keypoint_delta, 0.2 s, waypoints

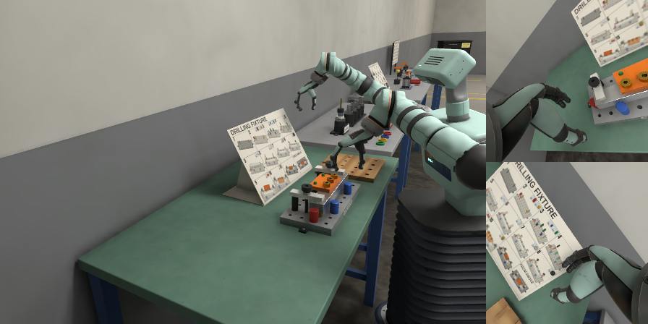R 256 309 1475, 9 100 -4, -93 10 36, 40, tips 12 13 104, 20 66 106, 5 65 106. L 288 372 947, 0 100 0, 100 0 -3, 57, tips 13 -5 105, 20 -74 105, 5 -74 105. Base. Camera 589, -1 34 94, 100 4 0

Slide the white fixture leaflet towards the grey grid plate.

R537515485493505514479497503t500499500m499500500 L501500501494499499503499499t500499500i500500500m500500500 B500500500
